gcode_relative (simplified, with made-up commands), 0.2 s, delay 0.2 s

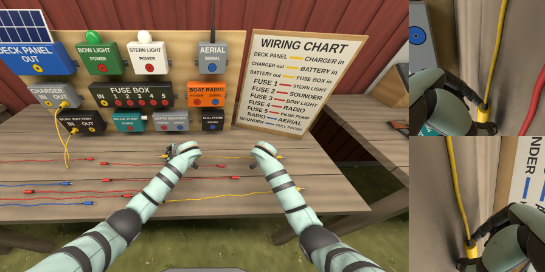R 580 -338 11, -8 -70 -71, 99 -11 0, 15, tips 13 20 104, 13 59 105, 5 36 62. L 585 180 12, -6 71 -70, -100 -8 0, 16, tips 13 -20 104, 13 -59 105, 5 -37 62. Base. Head 0 36. Camera 150 6 563, 72 -1 -69, 0 -100 1

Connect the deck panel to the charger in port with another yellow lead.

T1 G91 G1 X0.0 Y0.0 Z0.0 A0.0 B0.0 C0.0 S15.1
T2 G91 G1 X0.5 Y-0.3 Z-0.3 A0.0 B0.0 C0.0 S15.4
